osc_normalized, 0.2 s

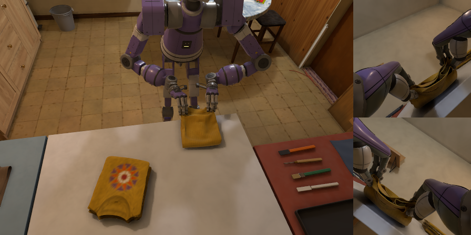R 426 -45 857, 85 14 -50, 49 14 86, 2, tips 15 34 125, 21 51 126, 3 52 126, -13 47 122. L 415 83 859, 85 -14 -50, -49 14 -86, 3, tips 15 -34 126, 21 -52 126, 3 -52 126, -13 -47 122. Base. Camera 1105 -203 1695, -61 10 -79, 10 99 5

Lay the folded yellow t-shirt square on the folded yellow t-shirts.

[0.030, -0.005, 0.088, 0.001, 0.093, 0.004, 1.00, 0.000, 0.000, 0.000, 0.000, 0.000, 0.000, 0.000, 0.000, 0.000, 0.000, 0.000, 0.000, 0.038, -0.001, 0.091, 0.003, 0.093, 0.000, 1.00, 0.000, 0.000, 0.000, 0.000, 0.000, 0.000, 0.000, 0.000, 0.000, 0.000, 0.000, 0.000, 0.000, 0.000, 0.000]
